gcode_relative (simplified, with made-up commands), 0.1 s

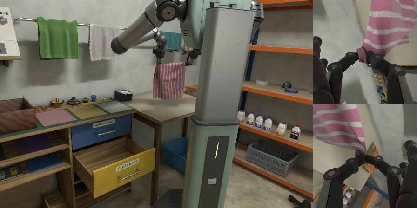R 577 -96 1145, 75 8 -65, 66 -2 75, 0, tips 0 -11 144, 23 78 145, 0 6 145, -23 78 145. L 582 140 1139, 74 -12 -66, -67 2 -75, 0, tips 0 10 144, 23 -83 143, 0 -8 145, -23 -82 143. Base. Camera -992 514 1286, 93 -22 -29, -22 -97 6

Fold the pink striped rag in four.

T1 G91 G1 X0.3 Y0.0 Z-0.2
T2 G91 G1 X0.3 Y0.0 Z-0.2
